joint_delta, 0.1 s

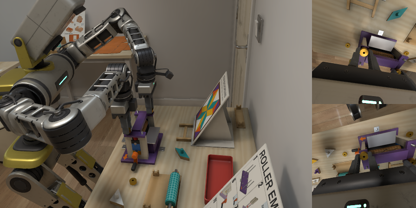R joints 101 40 -90 121 102 -92 -92, 350 -115 945, 0 0 -100, 12 99 0, 24. L joints 121 12 -116 94 120 -72 63, 421 16 944, 0 0 -100, -12 -99 0, 24. Torso joints 337. Base. Camera 534 -863 1456, -9 87 -49, 100 5 -8

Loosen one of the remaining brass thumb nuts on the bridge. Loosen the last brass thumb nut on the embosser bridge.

R506500493501502506554514 L500500500501499500446514
